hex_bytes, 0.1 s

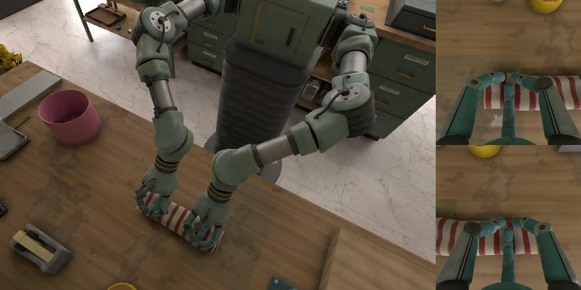R -134 677 218, -27 83 -50, -57 28 77, 13, tips 0 -15 146, 13 8 146, -11 6 146. L 1 676 145, -27 83 -49, -96 -29 5, 13, tips 0 15 146, 13 -8 146, -12 -6 146. Base. Camera 1619, 6 83 55, 100 -7 0

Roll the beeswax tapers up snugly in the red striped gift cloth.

8027F87FD82B84C7FDD758008008008008008008008008008108037FD7CE850800DA9800800800800800800800800800800800800
